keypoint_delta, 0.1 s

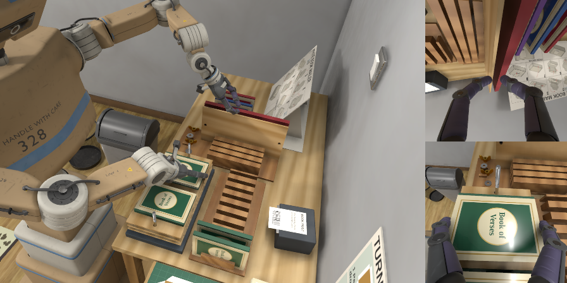R -52 818 704, 19 74 65, 96 -1 -28, 126, tips 0 -86 139, 0 84 140. L 131 698 904, 61 79 6, 16 -20 97, 14, tips 0 16 146, 0 -15 146. Base. Camera 914, 4 69 72, 100 -6 0

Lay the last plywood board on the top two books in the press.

R499501500t500514506i500476509 L501502500500499504498501495t500500500i500500500 B500500500
